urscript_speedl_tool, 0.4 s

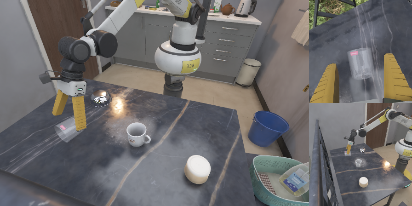R -293 417 407, -20 93 -31, -85 0 53, 111. Camera 1201, 3 61 79, 100 -5 0

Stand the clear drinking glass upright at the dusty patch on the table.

speedl(in_tool([-0.015, -0.001, 0.089, 0.00, 0.00, 0.00]), a=5)
rq_move(0)
